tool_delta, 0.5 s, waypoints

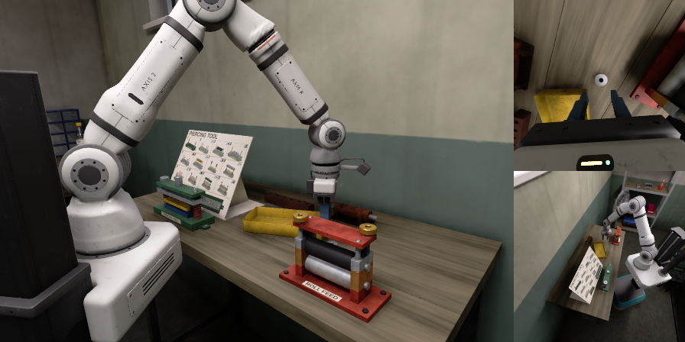R 155 332 739, -1 100 0, -28 0 -96, 42. Base. Camera 402, -1 25 97, 100 5 0

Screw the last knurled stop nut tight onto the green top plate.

R515504510500501500500 B500500500
